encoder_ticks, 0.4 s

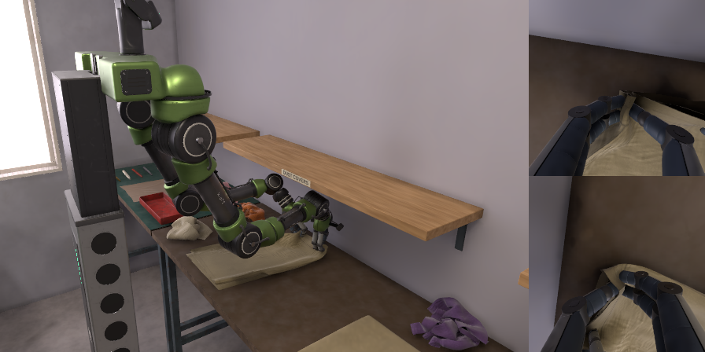R joints -13 21 76 16 -54 161, 664 -52 827, 8 8 -99, -88 -47 -11, 0, tips 0 0 143, 12 12 144, -12 11 146. L joints -8 17 82 36 -71 93, 656 90 826, 36 3 -93, 11 -99 1, 3, tips 0 22 144, 12 3 144, -12 2 144. Torso joints 628. Base. Camera -244 -1159 1607, 48 81 -33, 86 -51 0
1899,2289,2918,2225,1438,3883,0,0,0,143,12,12,144,-12,11,146,1957,2241,2976,2460,1238,3108,3,0,22,144,12,3,144,-12,2,144,628,0,0,2048

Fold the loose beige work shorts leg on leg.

1899,2264,2961,2228,1450,3878,0,0,18,131,12,2,139,-12,-8,138,1950,2216,3017,2448,1252,3103,0,0,1,136,12,15,137,-12,15,137,628,0,0,2048
